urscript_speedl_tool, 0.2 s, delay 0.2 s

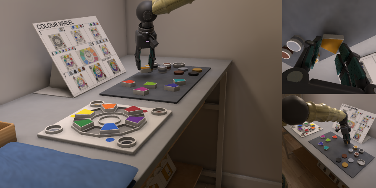R 7 276 1328, -6 95 30, -98 0 -19, 43. Camera 343, -1 30 95, 100 3 0

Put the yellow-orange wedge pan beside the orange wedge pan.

speedl(in_tool([0.208, 0.114, -0.110, 0.18, 0.00, 0.60]), a=5)
rq_move(180)
